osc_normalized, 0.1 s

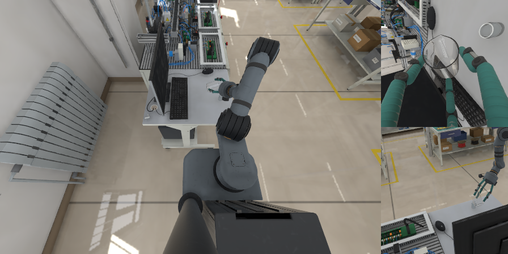R 683 -17 160, 73 31 -61, -16 -79 -59, 82. Camera 1 169 887, 43 0 -90, 0 -100 0

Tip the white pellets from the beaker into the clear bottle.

[0.020, -0.026, -0.016, 0.094, 0.034, -0.122, -0.16]
